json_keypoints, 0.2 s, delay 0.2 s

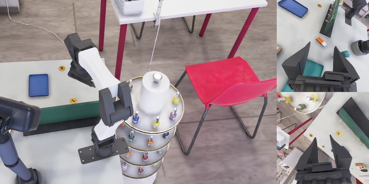R 287 -330 962, 26 -19 -95, -66 68 -32, 42. L 276 100 901, -5 -83 -56, -98 -6 18, 75. Camera -519 -63 2046, 52 -30 -80, -35 -93 13
{"right": {"points": [255.7, -307.2, 1075.4, 307.5, -351.4, 971.8, 266.4, -309.5, 951.9]}, "left": {"points": [282.3, 199.7, 968.4, 229.1, 97.7, 909.9, 322.4, 103.2, 892.6]}}

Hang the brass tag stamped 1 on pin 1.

{"right": {"points": [284.4, -278.7, 1061.4, 306.8, -320.3, 946.9, 286.3, -262.4, 938.6]}, "left": {"points": [282.3, 199.8, 968.4, 229.1, 97.8, 909.9, 322.4, 103.3, 892.6]}}
